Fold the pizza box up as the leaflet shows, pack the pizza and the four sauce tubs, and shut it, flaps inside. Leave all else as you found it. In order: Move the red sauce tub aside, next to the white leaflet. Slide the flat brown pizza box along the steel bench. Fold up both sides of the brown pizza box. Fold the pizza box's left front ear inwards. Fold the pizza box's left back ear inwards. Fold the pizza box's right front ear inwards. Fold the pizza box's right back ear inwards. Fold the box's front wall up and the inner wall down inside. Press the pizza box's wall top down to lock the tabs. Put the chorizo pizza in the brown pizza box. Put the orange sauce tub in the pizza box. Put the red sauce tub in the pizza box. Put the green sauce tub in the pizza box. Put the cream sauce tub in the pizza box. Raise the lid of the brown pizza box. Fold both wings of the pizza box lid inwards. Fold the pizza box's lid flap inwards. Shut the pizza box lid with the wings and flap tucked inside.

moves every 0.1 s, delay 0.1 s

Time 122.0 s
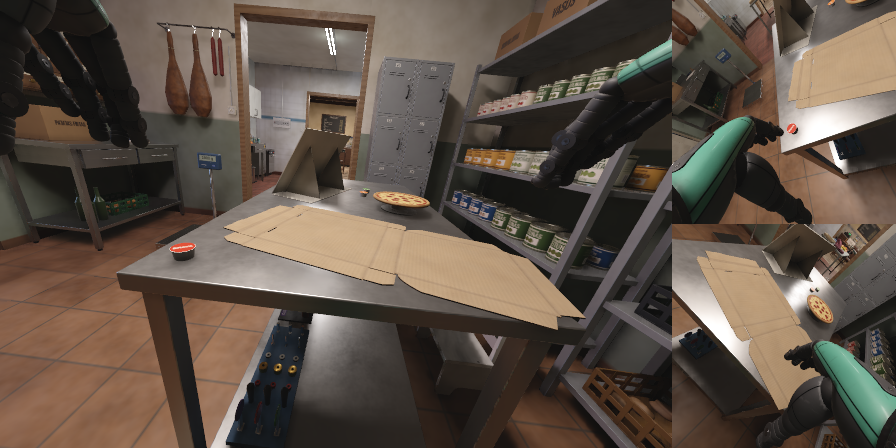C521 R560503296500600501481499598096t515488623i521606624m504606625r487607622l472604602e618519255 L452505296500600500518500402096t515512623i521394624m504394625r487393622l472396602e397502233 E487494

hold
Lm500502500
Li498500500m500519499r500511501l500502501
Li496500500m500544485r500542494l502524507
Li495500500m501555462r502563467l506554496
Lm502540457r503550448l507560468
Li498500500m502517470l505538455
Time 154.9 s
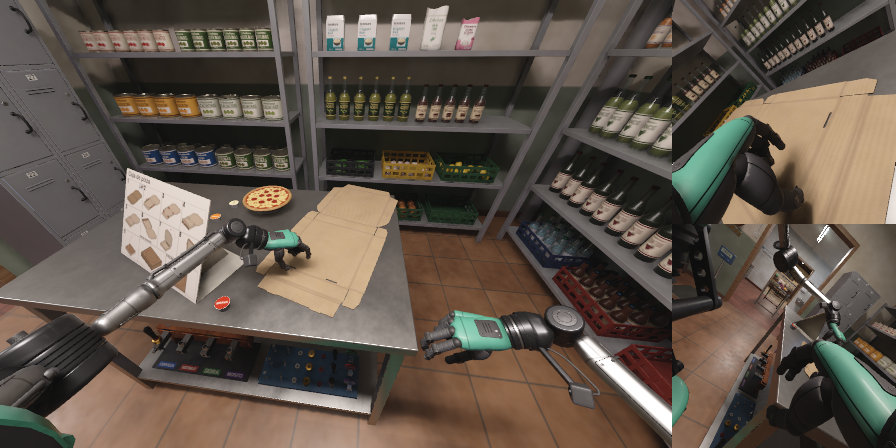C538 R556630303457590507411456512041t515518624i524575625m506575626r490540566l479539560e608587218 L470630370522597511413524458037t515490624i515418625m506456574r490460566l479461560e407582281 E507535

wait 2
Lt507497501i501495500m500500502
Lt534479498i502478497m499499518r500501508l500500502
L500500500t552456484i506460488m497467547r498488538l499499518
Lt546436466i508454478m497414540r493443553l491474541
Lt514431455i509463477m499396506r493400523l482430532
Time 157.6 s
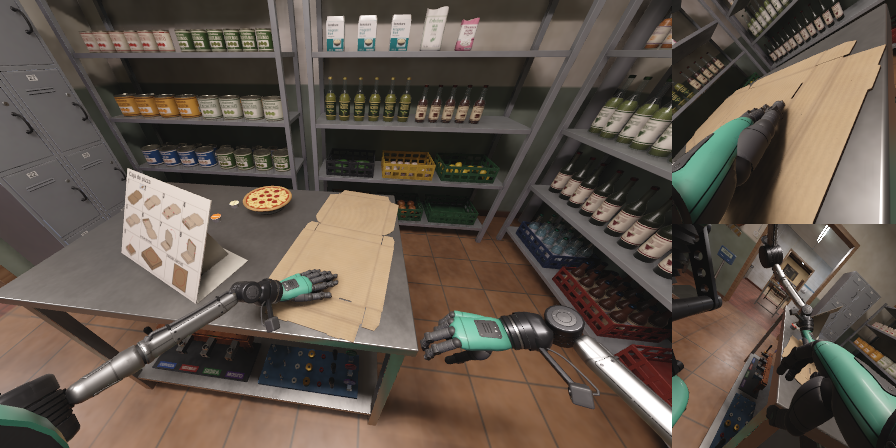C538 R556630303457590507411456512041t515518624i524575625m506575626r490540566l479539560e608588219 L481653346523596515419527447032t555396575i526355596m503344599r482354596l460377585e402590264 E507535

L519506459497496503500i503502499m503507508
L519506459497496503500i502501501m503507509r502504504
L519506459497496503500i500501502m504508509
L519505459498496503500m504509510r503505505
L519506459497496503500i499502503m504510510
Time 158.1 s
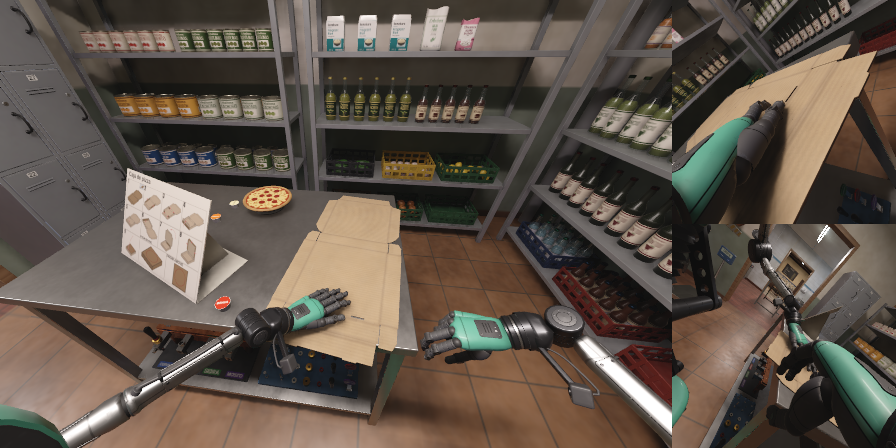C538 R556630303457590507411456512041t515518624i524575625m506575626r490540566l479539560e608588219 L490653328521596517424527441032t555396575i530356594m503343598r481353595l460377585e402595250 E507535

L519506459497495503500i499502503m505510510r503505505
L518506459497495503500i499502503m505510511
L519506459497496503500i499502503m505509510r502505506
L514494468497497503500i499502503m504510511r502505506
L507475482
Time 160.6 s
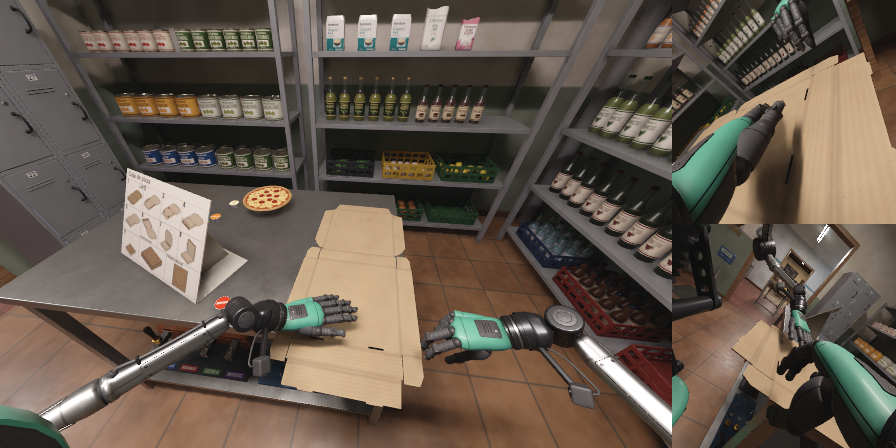C538 R556630303457590507411456512041t515518624i524575625m506575626r490540566l479539560e608588218 L489644319523597508409524468029t555396575i527357597m505347602r482355597l460377585e395589254 E507535

L501526497500499500500
L506515490500498500500
L510507482499497501500r500501500
L513505477499497502500i501501502r501501501
L512497479499498503500m502504505r502503503
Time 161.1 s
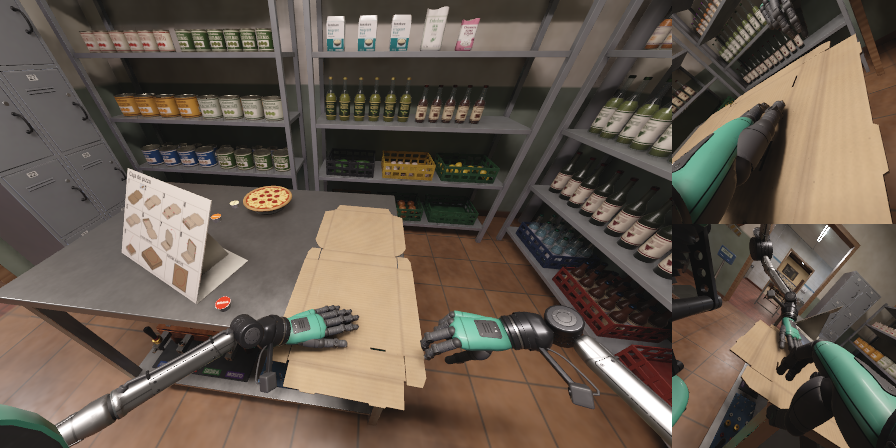C538 R556630303457590507411456512041t515518624i524575625m506575626r490540566l479539560e608588219 L491653316525596510410527465032t555396575i526355594m503343598r481353595l460377585e398592251 E507535

L507479486499499503500i501503504m502505506r502502503
L502461495m502505506r501503503
L500450501i500501501r500501501
L500456501i500500499m500499499
L500474500r500499499
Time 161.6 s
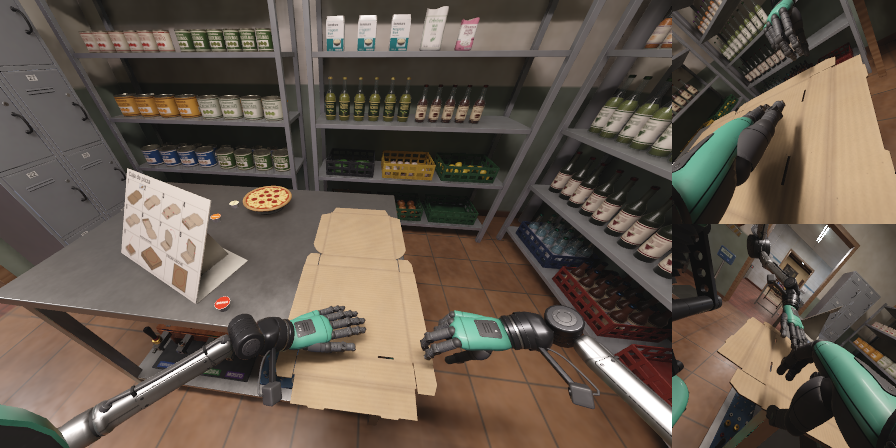C538 R556630303456590507411456512041t515518624i524575625m506575626r490540566l479539560e608588219 L494641311522597510410524463028t555396575i527357598m505348604r483356598l460377585e396591248 E507535

Li500499499
hold
hold
Lt501501500i500501502
Lt516514508i499508509m500504504r500505505
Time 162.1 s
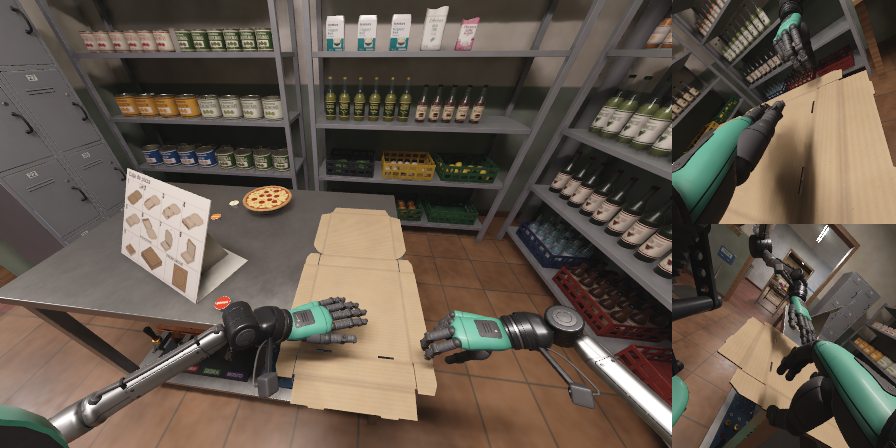C538 R556630303457590507411456512041t515518624i524575625m506575626r490540566l479539560e608588219 L494634311522597510410524463030t555396575i527356596m505347602r483355597l460377585e395590249 E507535

Lt523541526i498520519m501515513r501538522l501515512
Lt506570542i497529522m501531520r505585511l508552518
Lt465588542i498527517m501536517r507594468l517578492
Lt444576524i499519509m501530509r505560448l516564465
Lr502519464l516527459
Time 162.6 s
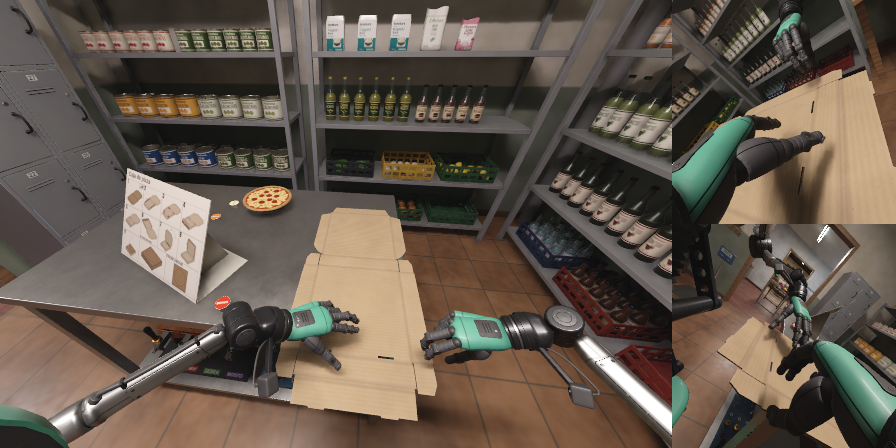C538 R556630303457590507411456512041t515518624i524575625m506575626r490540566l479539560e608588219 L494634311522597510410524463068t566464617i524385620m506377622r488442607l463434602e395590249 E507535

Lt478523497r501502490l506504479
Lt493509498r501501496l499500494
Lt493503499r500499495l500499497
Ll500499498
L495499500500503499500t496496501i500509501m500505500
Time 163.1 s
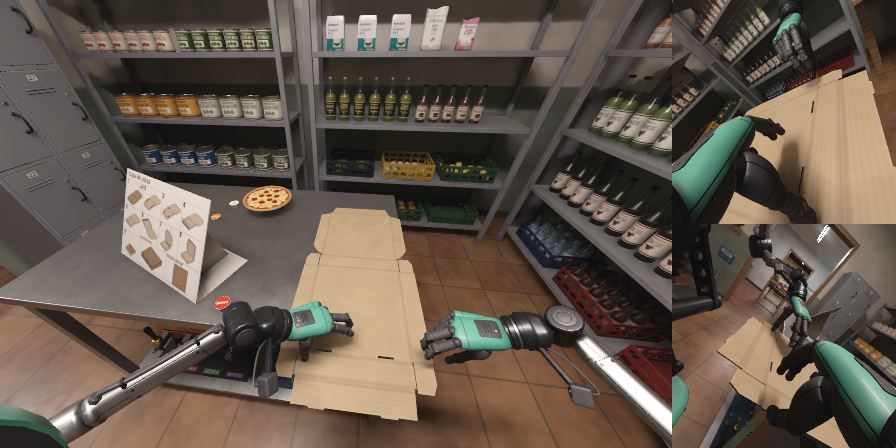C538 R556630303457590507411456512041t515518624i524575625m506575626r490540566l479539560e608588219 L494634311522597510410524463096t519513623i524395624m506393625r490460568l478461561e395590249 E507535

L479498501500510496500t499491501i500515501m500510500e483482502
L463497504500517493500t499489501i500516501m500513500e479478498
L454497506501521491500t500488500i500514500m500513500e485485492
L446495506501526489500t500489500i500514501m500513501e494494494
L438494506501531487500t500489500i500512500m500512500
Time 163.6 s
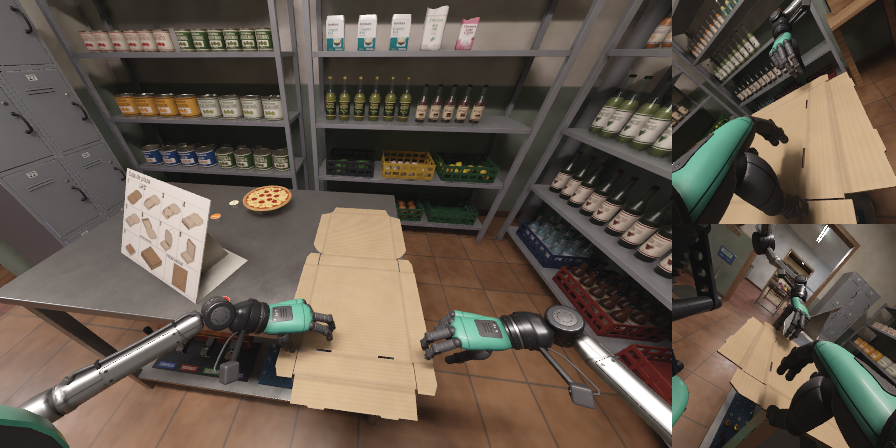C538 R556630303457590507411456512041t515518624i524575625m506575626r490540566l479539560e608587219 L483633312530595505407531481075t515500625i524413625m506407625r490460566l478461560e388583248 E507535

L451493506502526488500t500488500i500505500m500512500
L476495504t500489500i500503500m500505500
L495499500t500497500m500505500
Lt500497500m500504500
Lt500499500i500502500m500501500
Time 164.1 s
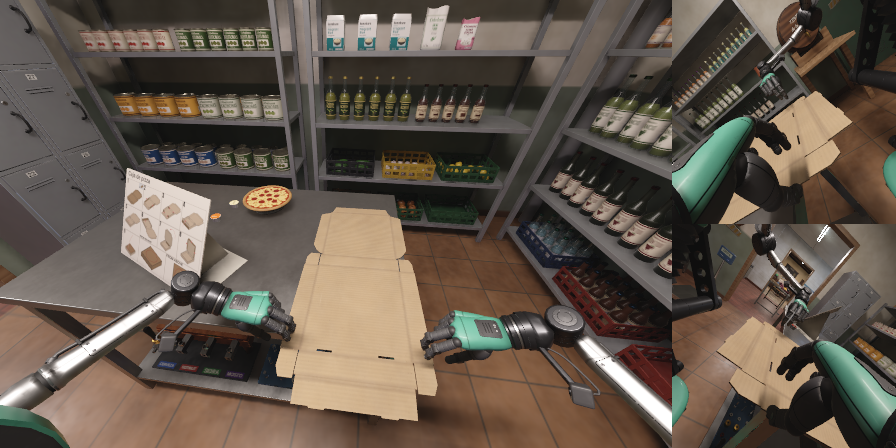C538 R556630303457590507411456512041t515518624i524575625m506575626r490540566l479539560e608587218 L465631313544590495411544511046t515484625i524424626m506421625r490460566l478461560e388583249 E507535

Lt500489499i499506499m500504499r500500498l501500498
Lt500498500i499500500m500501500r500501500l501500500
R499508502 L501508500i500498500r500500501
R498519503500499500500 L503519500r500500501
R495527504 L507525499
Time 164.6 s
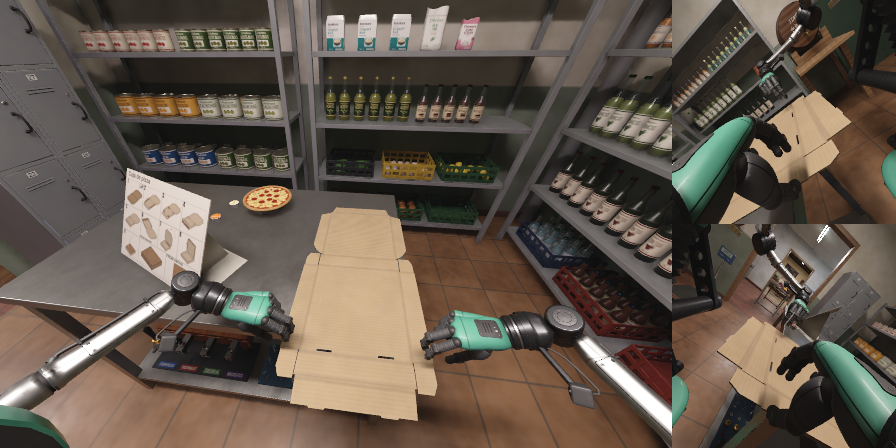C538 R556631303457590507411456512041t515518624i524575625m506575626r490540566l479539560e608588219 L465632314543590495411544511039t515480624i523426625m506425625r490460566l479461559e389583249 E507535

R491526505500499500500 L512523498
R484518505 L517515498
R479508504 L521507498
R481499502500500493500 L519499498501500506500
R488495501499500485500 L512495498502500515500
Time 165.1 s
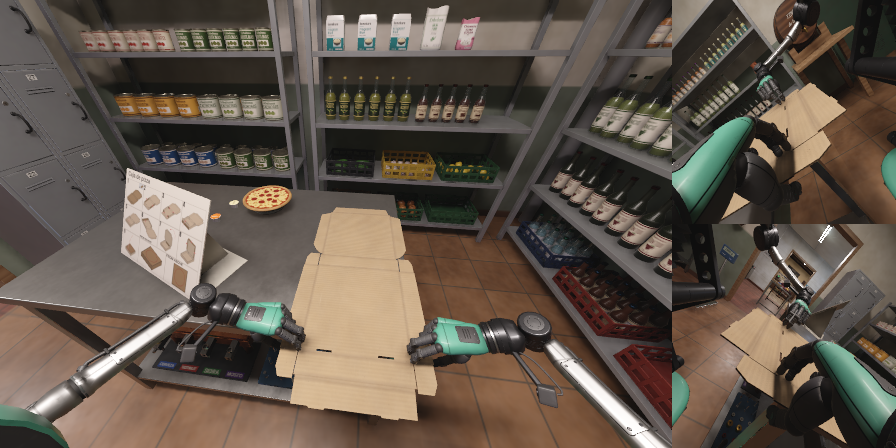C538 R550641305456590506411456511041t515518624i524575625m506575626r490540566l479539560e603593223 L472641313543590495411544511042t515482625i524425625m506425625r490460566l479461560e394589250 E507535

R492493501498500479500 L508492499503500521500
R492493501497500477500i500499500m500499500 L508491499502500523500t500497499
R491492500497500476500t500510499i500496499m500497499r500501498l500500498 L509491500502500524500t500490499i500503500m500502500r500500499l500500499
R490492501497500476500t501517498i499494499m500495499r500500497 L511491500502500524500t501481498i499506499m500505499r500500497l500500497
R489492502497500476500t501520498i499494499r500500497l501500497 L513491500503500524500t502468495i499511498m500509498
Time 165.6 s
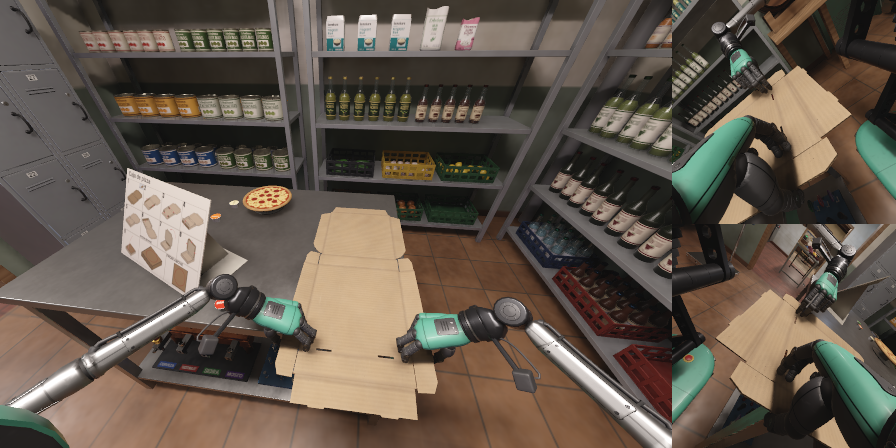C538 R546638306487599502402487512048t515510624i524574625m506572624r490540566l479539560e606589228 L475639312513599498402513512050t515491624i524425625m506427625r490460566l479461560e392585257 E507535

R486492504498500476500r500500497 L515491500503500523500t503459491i498516497m499513496r500500497l501500497
R481491504498500478500r500500497l501501497 L520490500503500522500t503463491i499511497m500508497r500500497
R476491505498500480500r500500497 L525490500503500519500t499499500i501489502m500489503r500500502l500500502
R481494513499500487500r500500497l500500498 L522492508502500514500t498511502r500500502l500500504
R490497523t499506500i501507501m500507501r500500503l500500502 L515495519t498512502r500500502l500500503
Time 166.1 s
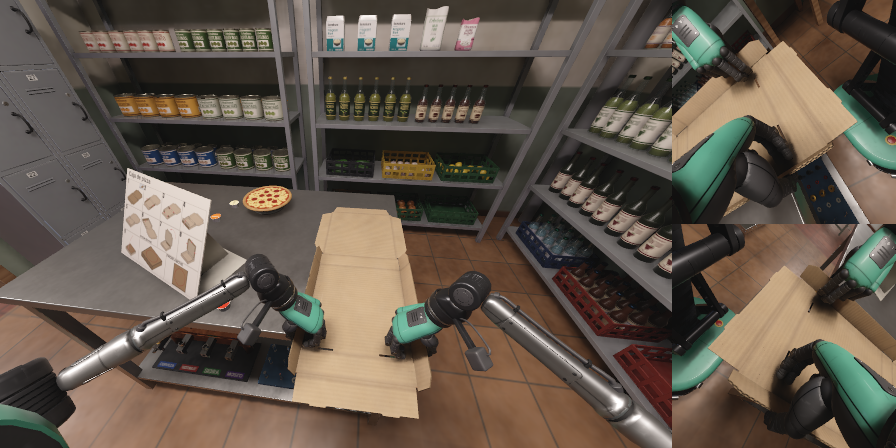C538 R542635308525597497404525512040t516513624i523568624m506569624r490540561l479540555e602590242 L480635313475597503404475512021t516473623i522437623m506436622r490460562l479461556e402587270 E507535

R498498529l500499503 L509497528r500500502
R500499530m500505501 L507498529500500499500t500496500
R493499523500500506500t499505500r500500502l500500502 L511498521499500494500t501493500
R483499512501500513500r500500502l500500502 L518499508499500487500t501491500
R479499504502500520500t500509500 L521500499498500480500t501489500
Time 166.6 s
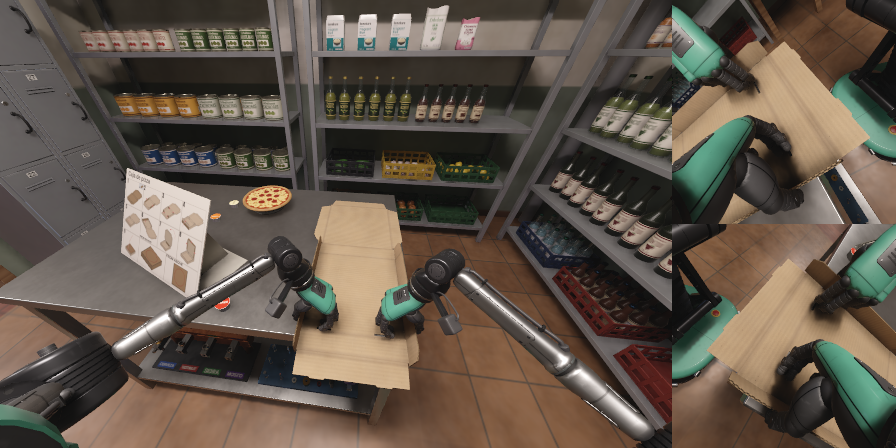C538 R539634320527596497405528512047t515513625i524575625m506575625r491540564l479539558e595590252 L485634324472596503405472512050t514490625i524425625m506425625r490460566l479461559e411588278 E507535

R482502500503500524500t500512499 L520501496498501476500t501485499
R488503500503500519500t501516499 L513500498498500481500t501481499
R494504500501500510500t501519499 L508501499499500490500t501478498
R501502500499499496500t502519499 L501499500500500504500t502476498
R507500499497499484500t503519498 L495497500501500516500t502475497
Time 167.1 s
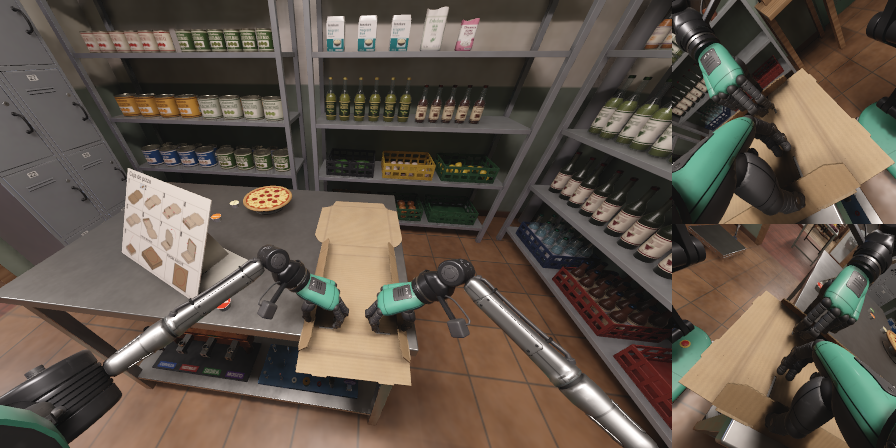C538 R532634322500600501401500513049t513511625i524575625m506575625r491540565l479539559e595594248 L492634324500600500401500512053t514493625i524425625m506425625r490460566l479461559e410591273 E507535

R515499498498500480500t503517498 L487497502502500520500t502476496
R522501497498500483500 L479501502502500517500t501482496
R527504496499500496500t502511498 L473505502500500504500
R527507495500500511500t501506499 L471508502498500489500t500494499
R521507496501500515500t501502499 L477508502498500485500t500499501
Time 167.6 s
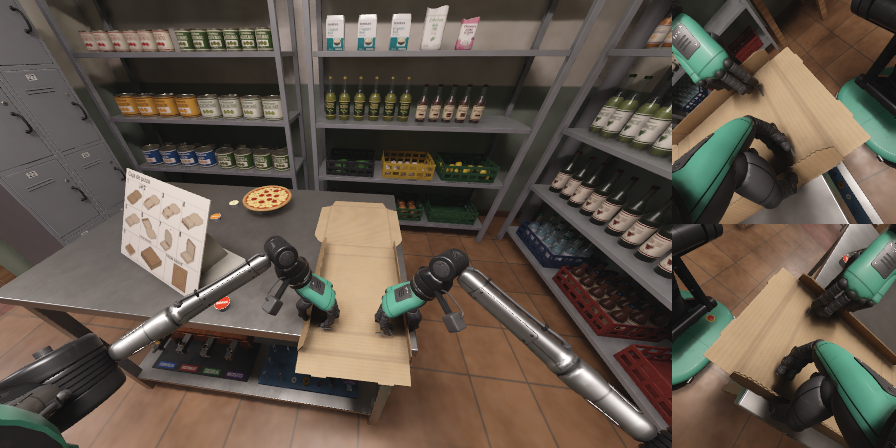C538 R541634320522597498403523512032t516527623i524575625m506575625r491540566l479539559e597590251 L484634325478597503403477512030t516470621i524425625m506425625r490460566l479461559e409588276 E507535

R511503498501500509500t500497500 L488504501t500502502
Rt499490501 Lt499510502
Rt499490501 Lt499511502
R500500501t499492501 Lt499510501
hold
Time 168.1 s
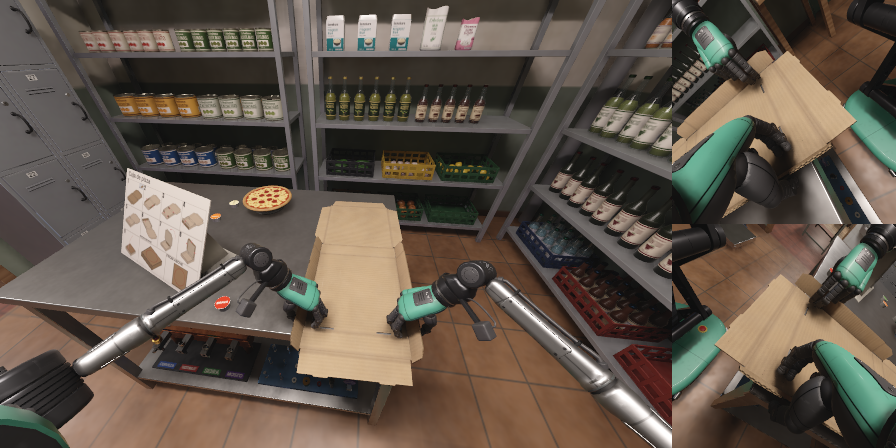C538 R546636320509600499401509512037t515522624i524575625m506575625r491540566l479539559e601590244 L479636326491600501401491512036t515476624i524425625m506425625r490460566l479461559e403587271 E507535

hold
R497499500500500493500 L497499495500489498500
R495499501499500486500 L495498491501477496500
R493499502498500481500 L492498488501470495500
R494500502498499482500 L492497488501470496500
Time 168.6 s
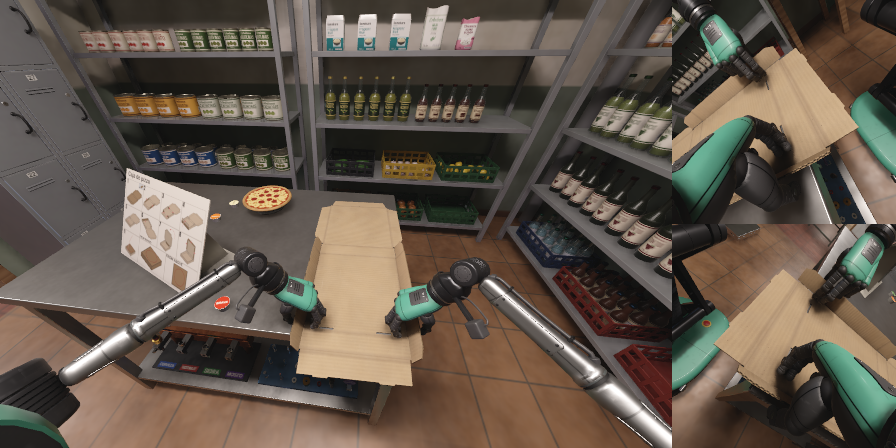C538 R545636320517598499402517512041t515519624i524575625m506575625r491540566l479539559e599590247 L477636324493600500400493498041t514481624i524425625m506425625r490460566l479461559e399587267 E507535

R496504501499499487500 L493498488501470496500
R499508500500500493500 L497498489501472496500
R501509500 L513498490501481497500
R503508500499500498500t500502500 L530497493
Ri500504501m501502501 L538497501
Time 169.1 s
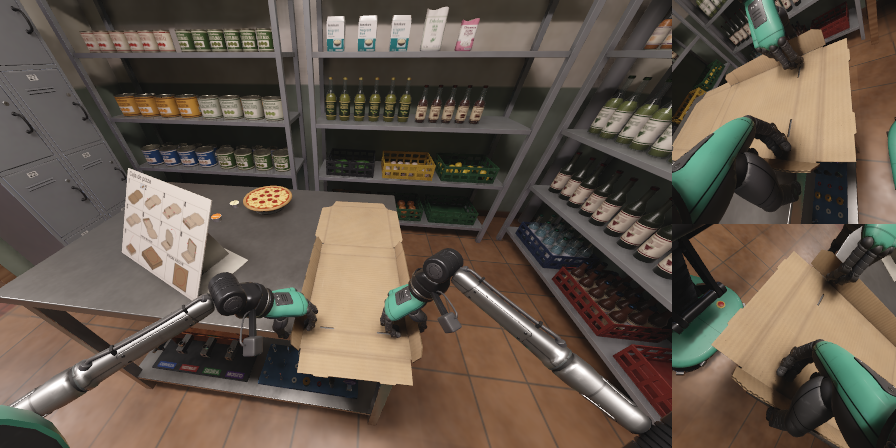C538 R544636321535594497407535511041t515517624i524572624m506573624r491540566l479539559e596589254 L477635319500600500412500453041t514481624i524425625m506425625r490460566l479461559e392586255 E507535

Rt501503500i500505502m501503501 L534497510t501500500
Ri500506502 L526498518
Rt500504500 L519498524
Ri499507502m500504502 L510499527t500498500
Ri500508502 L503499528
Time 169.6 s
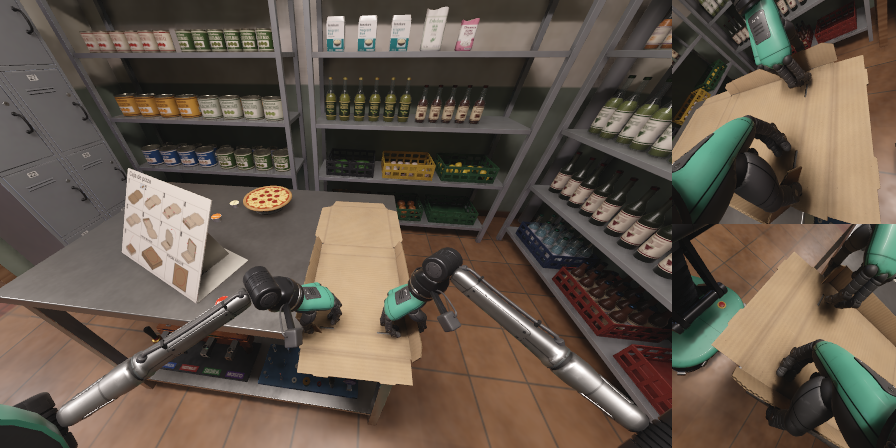C538 R544636321535594497407535510040t515518624i524572625m507574625r491540566l479539559e596589254 L491634323500600500412500452043t515483624i524425625m506425625r490460566l479461559e405594262 E507535

L495501526t500497500
R503509500i500509501m500504501 L491501522
L491501515t499498500
Ri500510501m500504501 L495497509500499500500
L500481508500492499500
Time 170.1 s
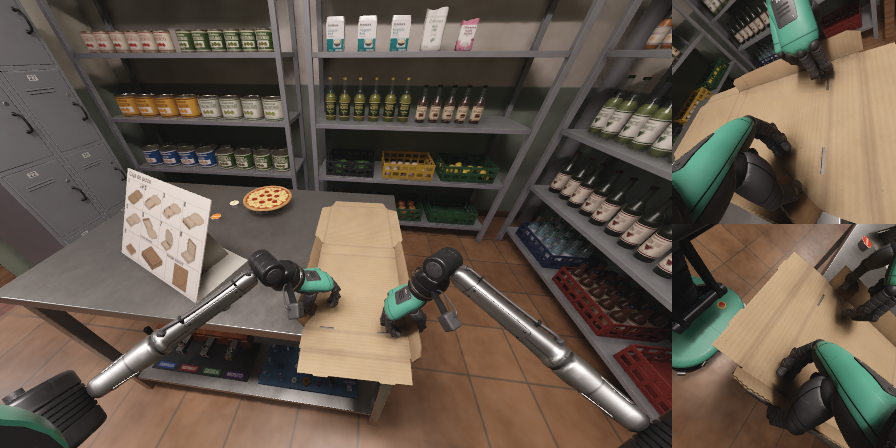C538 R544636321535594497407535510039t515519624i523572625m506574625r491540566l479539559e596589254 L490634334500600500412500452040t516480624i524425625m506425625r490460566l479461559e408593268 E507535

Ri500511501m500505501 L503466514501482498500
L501469527503471496500t498501500
Ri500512501 L497483539503464495500
L494495546503461494500t500502500
Ri500512501 L493498549504459494500
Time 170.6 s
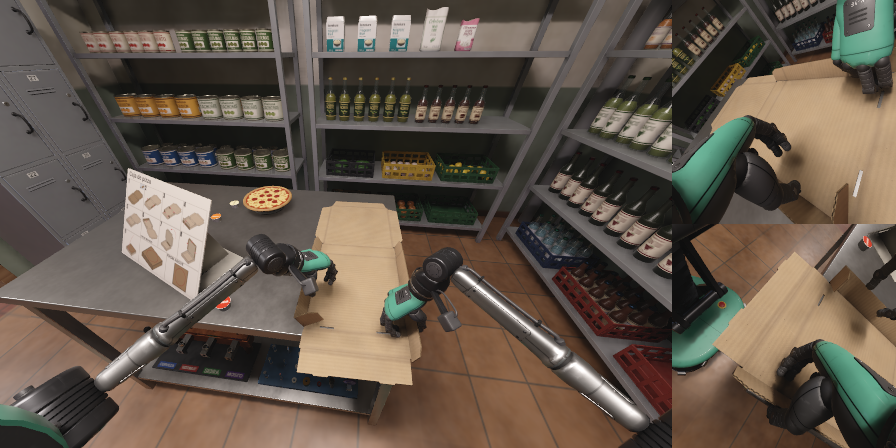C538 R544636321535594497407535510040t515519624i523573625m506575625r491540566l479539559e596589255 L489623344504600504434505425040t514480624i524425625m506425625r490460566l479461559e411594269 E507535

Ri500513501 L492500549504459495500t501501500
Rm501505502 L493499549504459495500
Ri501514502 L493500548504459495500
L494500548504459495500
Rt501501500 L494500548503459495500e541488528
